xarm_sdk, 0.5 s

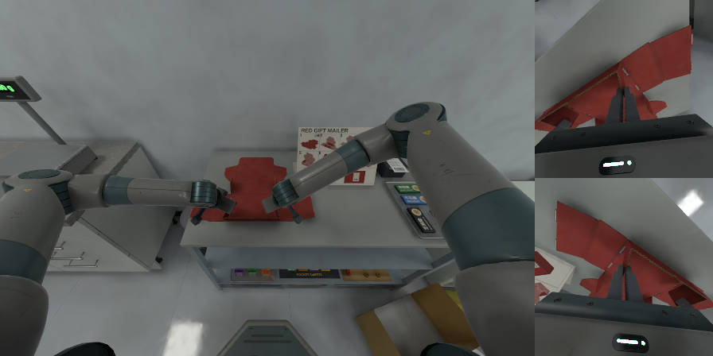R 596 -32 81, 46 9 -88, -42 90 -12, 6. L 594 169 81, 47 -8 -88, 39 91 12, 5. Base. Head 0 45. Camera 137 1 716, 70 0 -71, 0 -100 0
right.set_servo_cartesian([595.8, -32.0, 80.8, -172.3, 26.9, -151.7])
right.set_gripper_position(42)
left.set_servo_cartesian([593.6, 168.6, 81.0, 172.2, 27.2, 153.1])
left.set_gripper_position(35)
base.move(0.0, 0.0, 0.0)
head.move(0.1, 45.0)

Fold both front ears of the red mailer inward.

right.set_servo_cartesian([564.8, 6.4, 70.8, -162.0, 26.5, -100.5])
right.set_gripper_position(15)
left.set_servo_cartesian([563.2, 130.2, 70.2, 161.7, 26.4, 101.7])
left.set_gripper_position(44)
base.move(0.1, 0.0, 0.0)
head.move(0.2, 45.0)
